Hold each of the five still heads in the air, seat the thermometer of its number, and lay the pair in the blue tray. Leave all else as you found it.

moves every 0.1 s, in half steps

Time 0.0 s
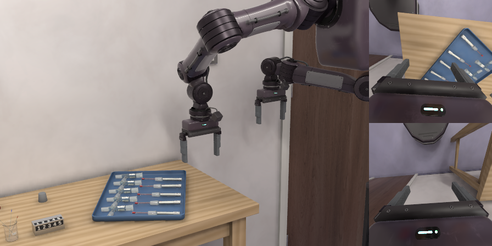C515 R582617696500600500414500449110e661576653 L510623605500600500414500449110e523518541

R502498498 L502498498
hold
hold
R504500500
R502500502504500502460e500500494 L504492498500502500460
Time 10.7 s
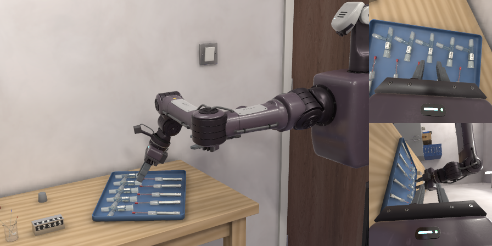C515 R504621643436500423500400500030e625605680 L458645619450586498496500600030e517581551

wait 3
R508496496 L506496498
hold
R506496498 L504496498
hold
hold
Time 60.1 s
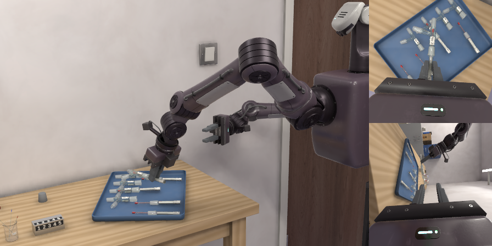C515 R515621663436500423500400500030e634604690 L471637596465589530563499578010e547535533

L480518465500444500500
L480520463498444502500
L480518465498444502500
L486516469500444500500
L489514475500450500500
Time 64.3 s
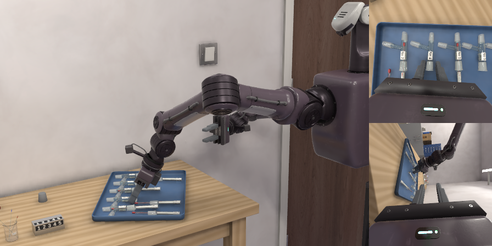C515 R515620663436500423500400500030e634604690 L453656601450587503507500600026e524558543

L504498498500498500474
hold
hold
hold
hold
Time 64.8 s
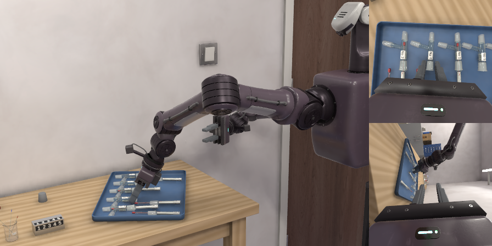C515 R515620663436500423500400500030e634604690 L453656601450587503506500600019e524558543

hold
hold
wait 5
L502478498
L506458500
L514448507502504500500
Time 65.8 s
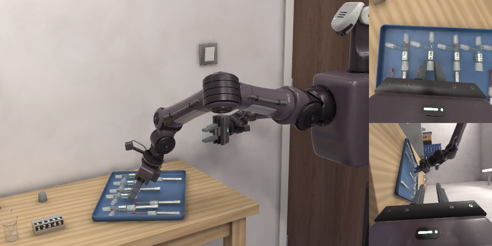C515 R515620663436500423500400500030e634604690 L453651601450587503506500600018e525556543

L521450513500508502500
L521462513500520502500
L517478513500534500500
L521482519502546500500
L530480526502552500500
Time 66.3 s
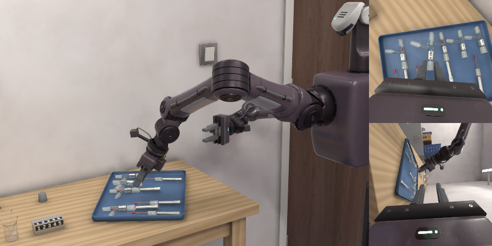C515 R515620663436500423500400500030e634604690 L458643605452586516531500595018e531547540

L538476528502554500500
L544474531502556500500
L544474533502558500500
L544474531500556500500
L544474529500556500500
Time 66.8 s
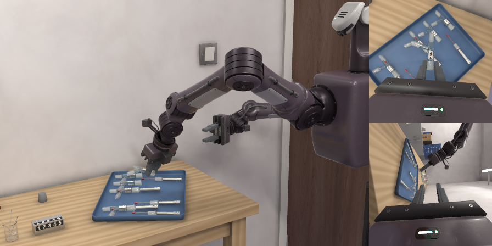C515 R515620663436500423500400500030e634604690 L469637613467586538575499567018e538541537

L544474529502556500500
L544474529502556500500
L544474529502556500500
L546474527502556500500
L546474527502556500500
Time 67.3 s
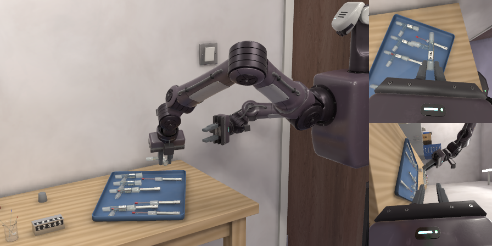C515 R515620663436500423500400500030e634604690 L481630621491585551598499519018e541537537

L546474527500556500500
L547474525500556502500
L543478523502556502500
R502498494 L539480518502554500500
R493498478 L529486514500546498500
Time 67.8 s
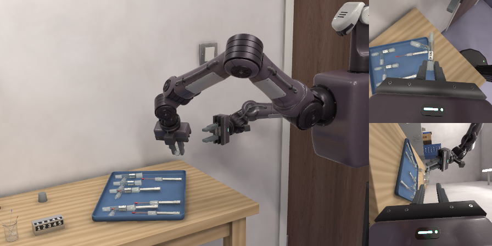C515 R515620663436500423500400500030e634604690 L493624627517585549594501466018e538533544

R483498457 L523490513500536500500
R470498436 L529488526500520500500
R463498424e466496462 L538486540500506500500
R468498428 L538490542
R477496449 L528494538
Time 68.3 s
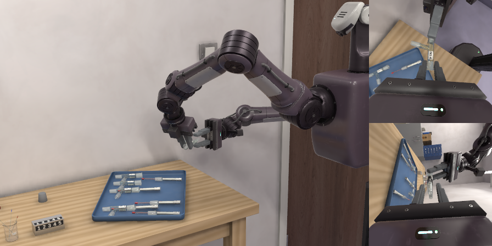C515 R506620646437500423500400500030e627605682 L501622636526585545587500450018e536531549

R490498473 L517496523
R498498492
L504498500502500500500
hold
R504498498500500500470
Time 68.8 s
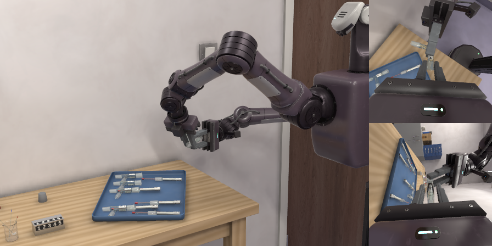C515 R504620643436500423500400500030e625604680 L502621639526585546587500450018e535532550

L502498498
hold
hold
hold
hold
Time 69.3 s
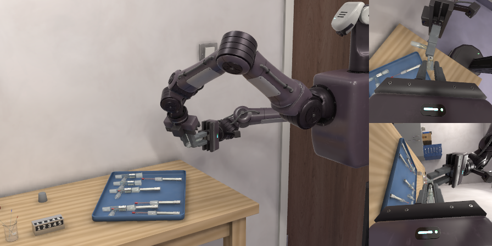C515 R504621643436500423500400500015e625604680 L502622639526585546587500450018e535532550

hold
hold
hold
hold
L504498498500500500516
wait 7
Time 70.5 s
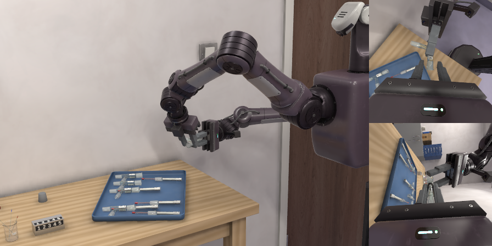C515 R504621643436500423500400500015e625604680 L502622638526585546587500450034e535532550

R515496515 L495484490500500500496
R524496534 L489474481
R535498554 L487484485500492502500
R542496567 L486500495500482502500
R546494573 L488508501500468500500
